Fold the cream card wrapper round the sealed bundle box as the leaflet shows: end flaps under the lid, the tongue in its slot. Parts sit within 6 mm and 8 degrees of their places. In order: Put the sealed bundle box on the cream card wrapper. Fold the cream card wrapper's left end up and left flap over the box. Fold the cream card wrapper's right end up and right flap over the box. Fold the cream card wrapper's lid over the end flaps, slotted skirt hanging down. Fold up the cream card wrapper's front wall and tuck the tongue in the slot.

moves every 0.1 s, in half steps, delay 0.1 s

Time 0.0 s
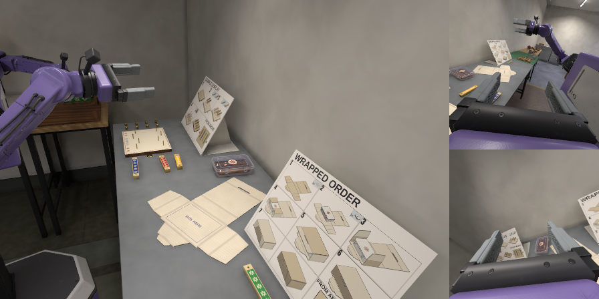C527 R448552448580507560553539425094e364594358 L353582528561507421421499439094e238574592

hold
B502500497
B507500488
B515500475
R504502500 B522499462
L507502500 B529499452
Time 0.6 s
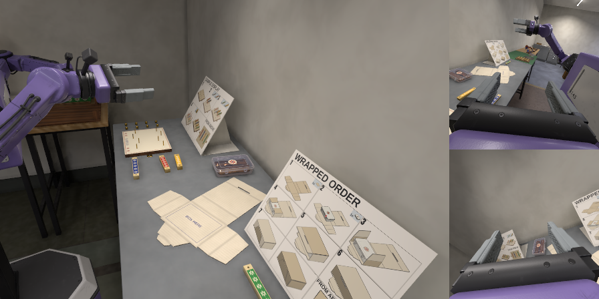C527 R450551443583507556549539422094e363594357 L359582527557507418418499443094e245574595

B535498443
R501502497 B540498435
B543497429
B545497425
B547497423
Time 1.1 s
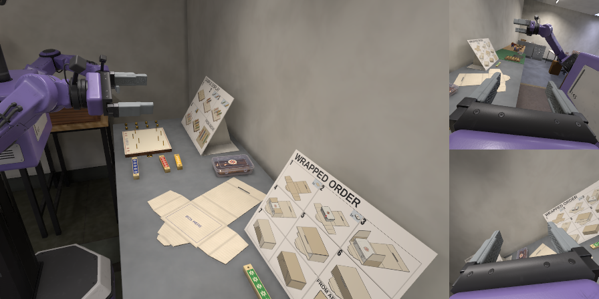C527 R458552415594507535529539413094e353594354 L390582519536507407407499463094e291573611

R501500497 B547497423
B546497424
B544497428
B540497434
B535498442
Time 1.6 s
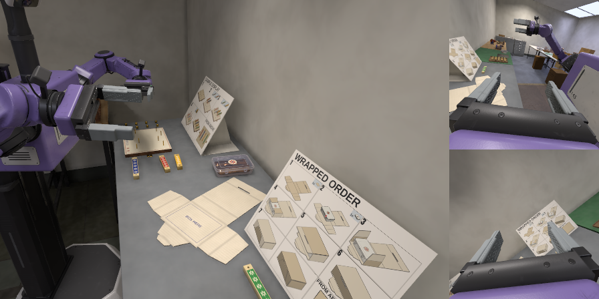C527 R459552382599507507504539408094e341595352 L423582501509507401400498491094e354573617

B530498453
R497498502 B524499463
R499498503 B516499474
B508499486
R498498504 L495498503
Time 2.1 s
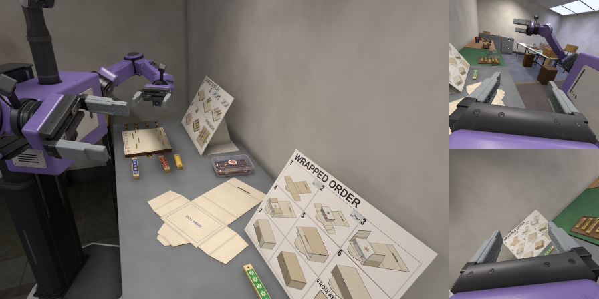C527 R457552365599507493490539408094e334594353 L438582487494507400400498506094e391573611

hold
hold
hold
hold
hold
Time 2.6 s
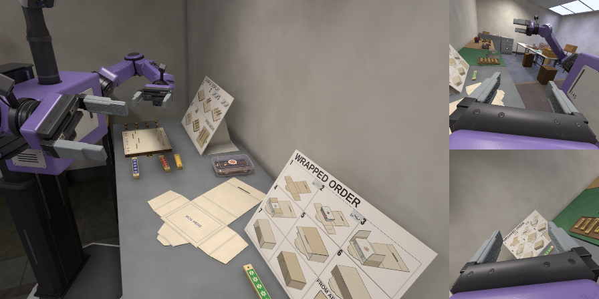C527 R456552365599507492490539408094e334594352 L438582488494507400400499506094e392574611

hold
B500500500
L504500500499498498500
L517500497500494496500
L533498497500488488500
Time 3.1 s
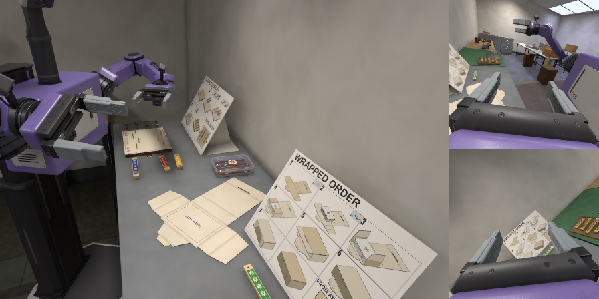C527 R456552365599507492490539408094e334594352 L438582487495507400400499505094e392574611

L554498496500482484500
L573500494500474477500
L591502493503468470500e527492491
L605504494507462464500
L618506496512460461500
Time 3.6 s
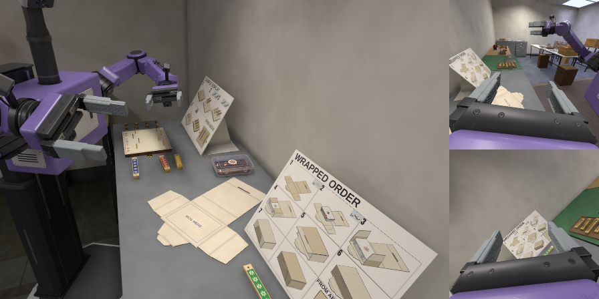C527 R456552365599507492490539408094e334594352 L452582486513507401402516488094e396571609

L626512498515456459500
L632518499521454457500
L631528502529452458500
L629536506536452463500e561520469
L621544508540454470500e563534465
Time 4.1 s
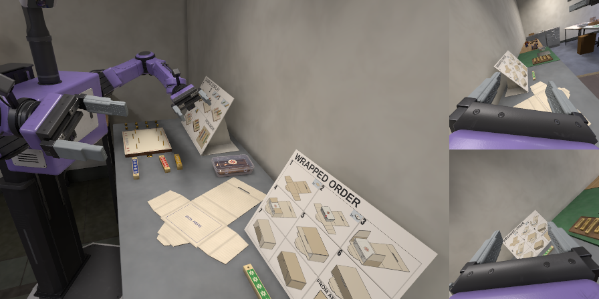C527 R456552365599507492490539408094e334594352 L481586485547512413421549464094e408571604

L609558513545458478500e562550464
L595570516549462485500e556554465
L579582521550468494500e550564466
Re498496501 L560590523549474504500e543568466
L543596526548480514500e533570469
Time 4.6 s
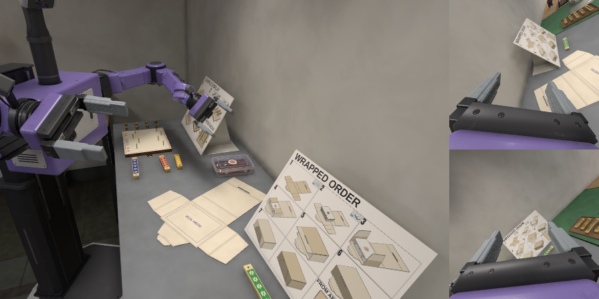C527 R456552365599507492490539408094e334594352 L503600488572530437440572465094e421580596

L527598526546488519500e526572469
L513596522541494522500e520568470
L502590520533498525500e513562474
L493580516526502524500e509552476
L489564513520504523500e505544481
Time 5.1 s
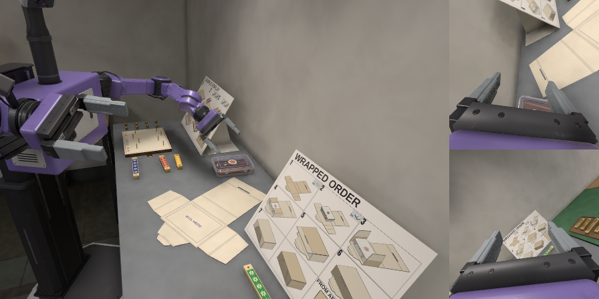C527 R456552365599507492490539408094e333594353 L508621493569557456431571483094e426595590

L488548512515504517500e502530487
L491530508510502513500e501522490
L496516505
L498504501
hold
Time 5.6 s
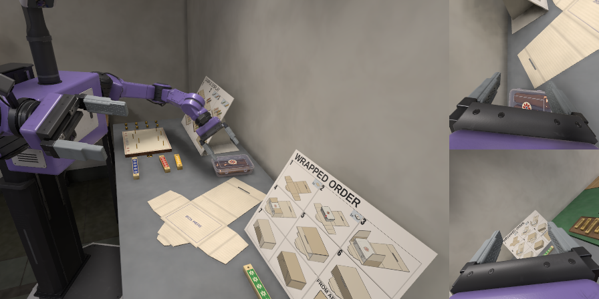C527 R456552365599507492490539408094e333594353 L506629495561568460423564491094e427602587

hold
hold
R508500514502502503460 L504500502500500500460
R519500528505502509460 L508502507501498502460
R538502554509504516460 L516504512502498503460
R553502575513506522460 L521506516501496506460
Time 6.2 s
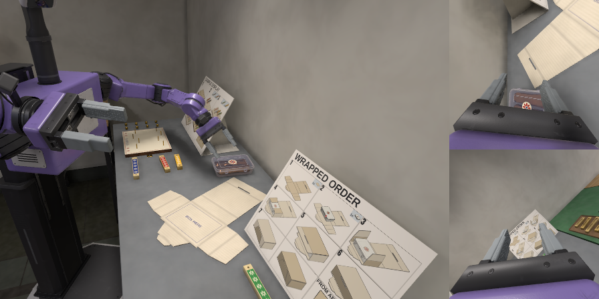C527 R457552367599509492489540409054e335592351 L506629495561568461423564491055e427602587

R564506594516508528461 L524506518502496508460
R565508603517508529500 L527506522502496508484
R564514609517508529500 L528506521502496508500
R557518610517510529500 L527506522502494508500
R553526610517510529500 L525506520503494510500
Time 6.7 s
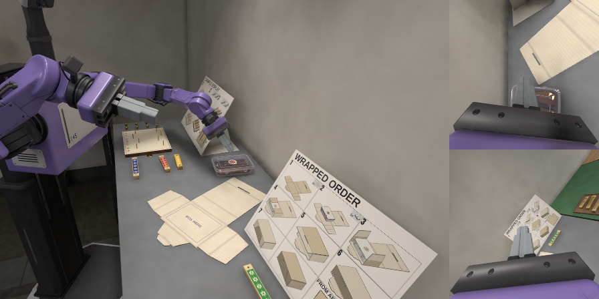C527 R471553386595530489476547415000e362578347 L512630499559572464420560490000e428601585

R547532612517508529500 L525506520502494508500
R542540612516508528500 L524506518502496508500
R538546612515508526500 L524506518502496508500
R531552612515508526500 L523504516504496507500
R525556610514506524500 L522504517503496505500
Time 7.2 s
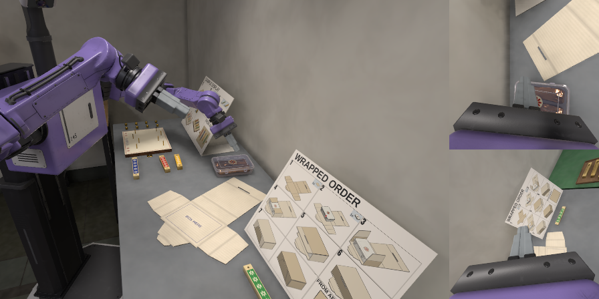C527 R482561411585552488459550424000e389565355 L518632503555577468417554488000e431600583

R520562609514506524500e585484562 L521502516503496505500
R517564608515506521500 L521504516501496506500
R511568607514506520500 L520504514501496506500
R510570605512504521500 L519506512501496506500
R505572604512504521500 L517504513503496505500
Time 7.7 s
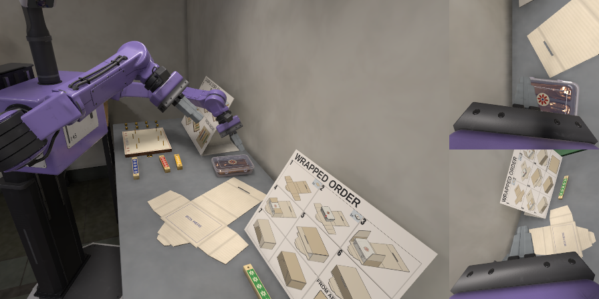C527 R486575436574567491446550432000e408560369 L523633507552580471415550486000e433598580

R504574602511504519500 L517502513503496505500
R501576601513504518500 L517502513
R500578599512504516500 L516504512500498504500
R496580600512504516500 L516504512500496504500
R496580600510504517500 L516504512501496506500
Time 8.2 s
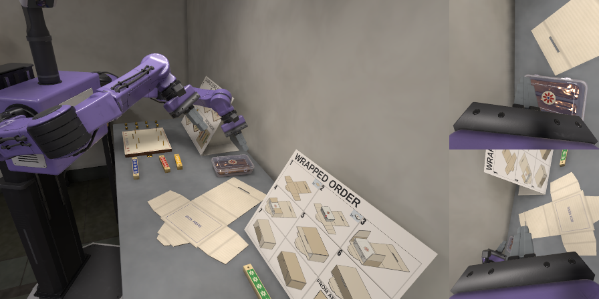C527 R487592459562578494436546438000e422563385 L527634510550582473413547485000e434597578

R495580598510504517500 L516502512
R495580598510504517500 L516502512502498503500
R494582596511504515500 L514502513502498503500
R492582597511504515500 L513502511503496505500
R491582596511504515500 L513504511
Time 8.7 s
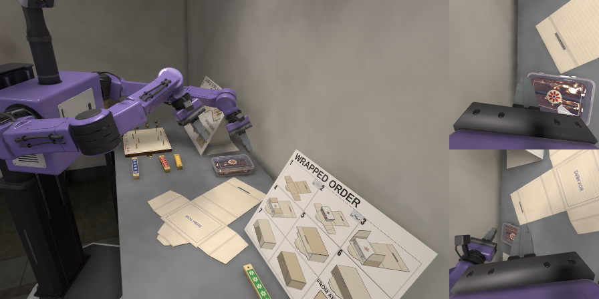C527 R486610481551586498428542444000e431571403 L530635512547584475412544483000e436596575

R490582594511504515500 L515504510500498504500
R490582594511504515500 L513504511500498504500
R492584593511502515500 L515504510500498504500
R495582582510502513500 L515512510502498503500
R496580565508502509500 L517524509502498503500
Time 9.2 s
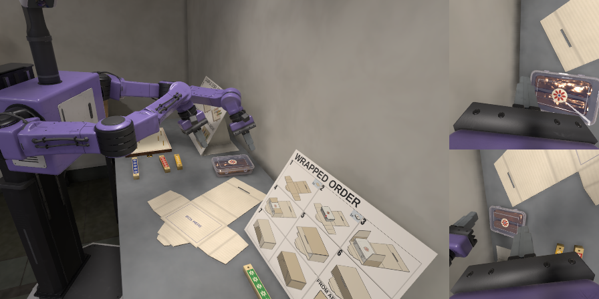C527 R484629502540592504421536450000e434582421 L533636515545586477411541482000e438595572

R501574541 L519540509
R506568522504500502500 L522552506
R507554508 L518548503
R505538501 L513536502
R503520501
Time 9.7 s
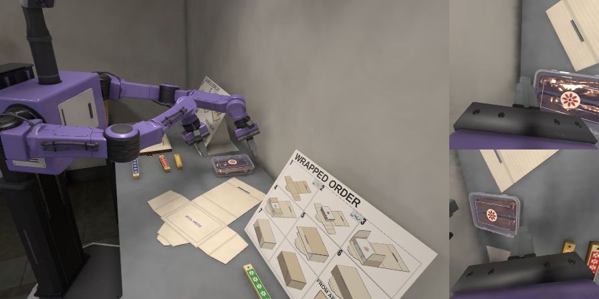C527 R484645512535593506419534452000e432592431 L538644517543587478410540482000e439598567

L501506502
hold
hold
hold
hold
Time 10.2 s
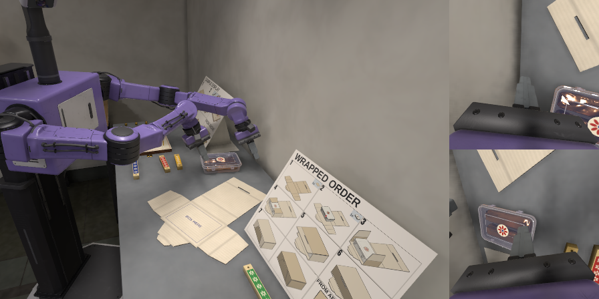C527 R485648512535593507419534452000e432594431 L538647517543587478410540482000e439599567

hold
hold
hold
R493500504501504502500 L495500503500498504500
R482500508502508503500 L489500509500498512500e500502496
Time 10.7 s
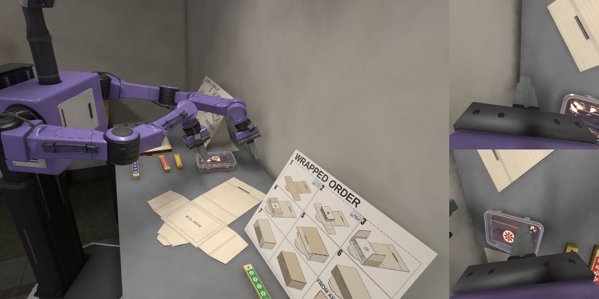C527 R485647512536593507419534452000e432594431 L538647517543587478410540482000e439599567

R465502516506516506500 L475502517499498522500
R453504523508522509500 L466506525499498531500
R444506528511526510500 L458508527499496538500
R446510527511528510500 L456510528499496538500
R459522521508522509500 L459522521499498531500
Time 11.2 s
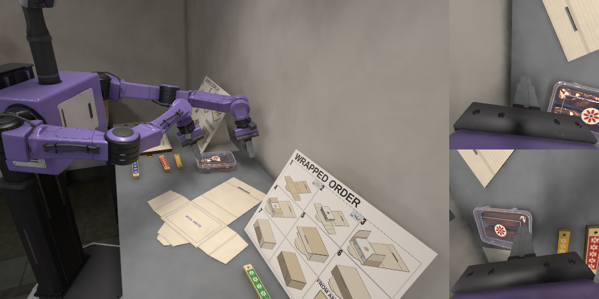C527 R476648516531595507411532467000e431595433 L532648522526594478405521479000e440597566

R477532516506516506500 L467530515499498522500
R494542510 L474542506
R506546506 L479546500501500506500
R514540504501500502500 L482540497
R518542503 L485530497
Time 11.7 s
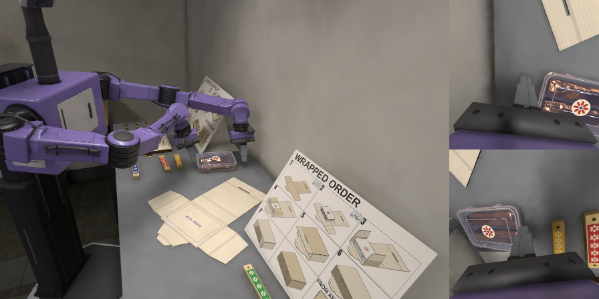C527 R472654519530595507408531476000e430599435 L525655524514597478403509478000e440598566

R525542504 L488522500
R531542505 L491518501
R531540505 L494510501
R527536503 L497502499
R524524502 L499490498
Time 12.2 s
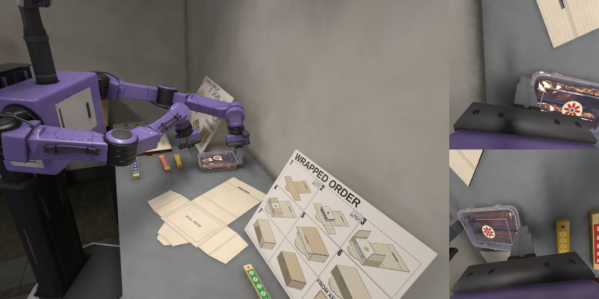C527 R474654520530595507408531476000e429599438 L521658523515597479403510478000e438601569

R524510502 L499476498
R526490501 L499462498
R522472499 L495454496
R517462497 L492456493
R510462497 L487464494
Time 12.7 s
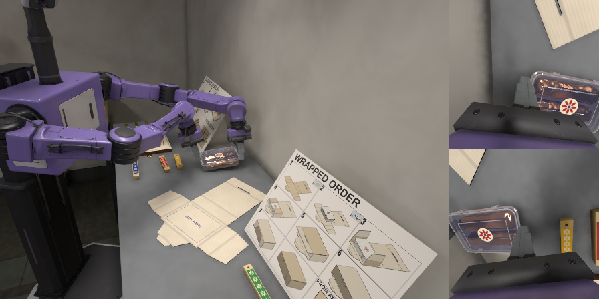C527 R476652521526596507407527476000e430597439 L523651524515597479403510478000e438598571

R510476497
hold
L494502497
hold
L491500496
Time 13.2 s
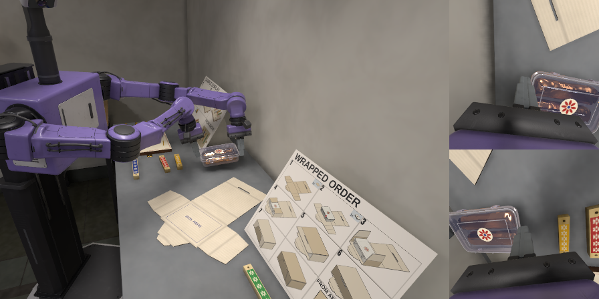C527 R476648521526596507407527476000e430595438 L522647523515597479403510478000e438596572

hold
hold
R512502497 L491508496
R512506497 L491516496
R512512497 L491528496
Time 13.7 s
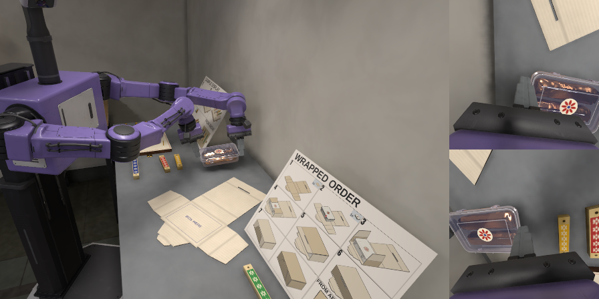C527 R476648521526596508407527476000e430595438 L522648523515597479403510478000e438596571

R512516497 L494538497
R512518497 L494542497
R512516497 L493542495
R509512499 L493534495
R503506498 L495524496
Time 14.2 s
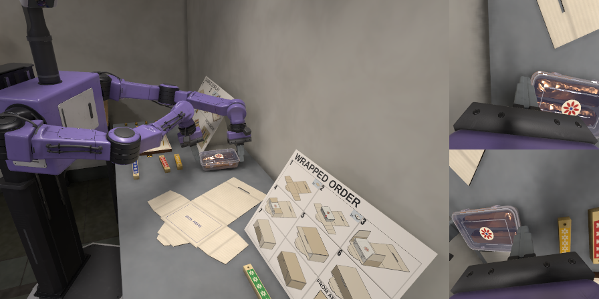C527 R475653520526596507407527476000e430597439 L523656524515597479403510478000e438598570

R496502498 L499512498
R489500497 L504506502
R481504499 L508500507
R482510501498500501500 L511500510
R491522505499502505500 L506500510499500503500
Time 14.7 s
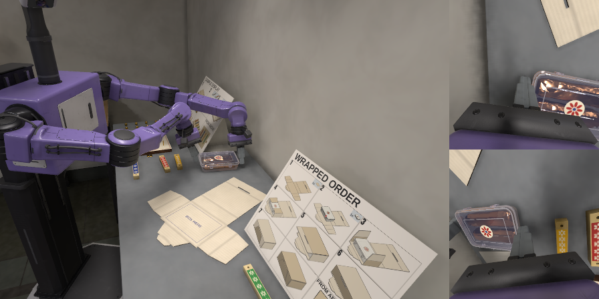C527 R473653520528596508407529476000e430598437 L523658524513597478403509478000e438600569

R501528509500504507500 L502502511
R508526509500502507500 L496502509
R513518506500502504500 L490502506
R516508504 L485500502
R516502504 L482500497
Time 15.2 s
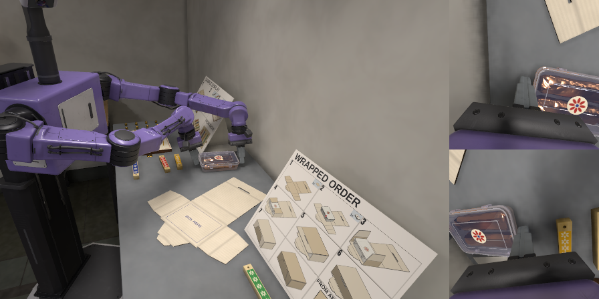C527 R474658522523597506406524478000e428600441 L523658526512597478403508479000e438599569

R515496503 L485496497
R513492502 L486494496499502503500
R513480502 L488484495
R513466499 L491472496
R512452497 L490458494e499492505
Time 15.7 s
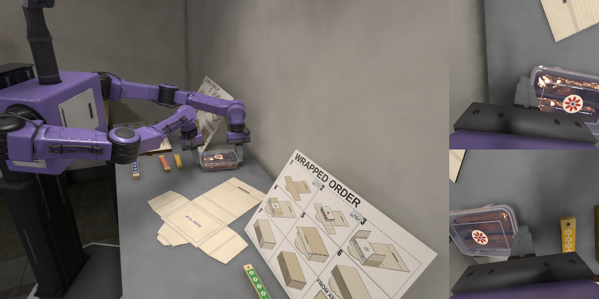C527 R475657523522597506405523478000e428600443 L522656526513597478403508479000e437599572

R512448497 L490452494e498486508
R511454498 L490460494e499490505
R512466500 L493472495e499490503
R513480499 L493484495e498492504
hold
